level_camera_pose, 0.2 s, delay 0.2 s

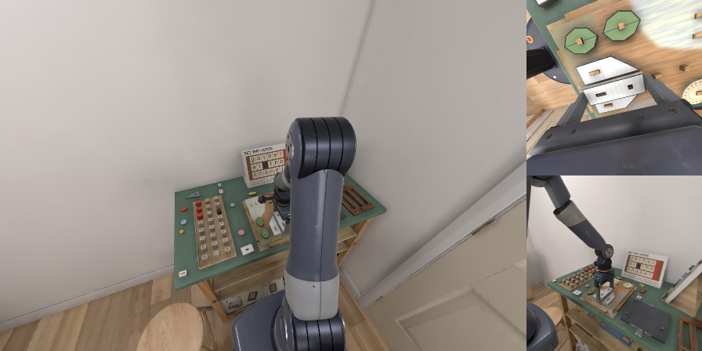R 79 647 456, 1 100 0, -35 1 94, 104. Base. Camera 702, 0 65 76, 100 0 0
R520662364501600500465501594104 B500500500

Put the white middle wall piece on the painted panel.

R520663364500600500465500594094
